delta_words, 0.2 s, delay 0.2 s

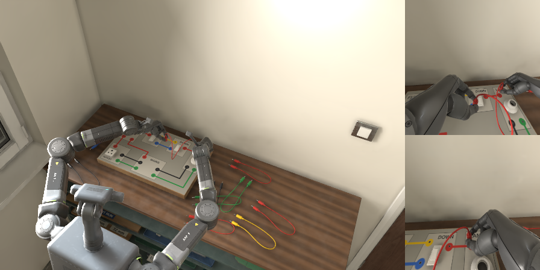R -6 1440 1249, -44 79 43, 70 0 71, 1, tips 15 35 124, 16 58 126, 6 45 62, -10 43 56, -22 42 50. L -163 1367 1241, 58 80 -16, -25 -2 -97, 1, tips 12 -35 125, 16 -57 126, 6 -45 63, -10 -44 55, -22 -42 51. Base. Camera 2364, 1 74 68, 100 -2 0

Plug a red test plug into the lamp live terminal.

R right 3 down 9 near 4 tipaway 3 tipright 1 close 1t502512496i502488496m500500500r500500500l500500500 L right 0 close 1t504484495i503515494m500500500r500500500l501501500 B500500500
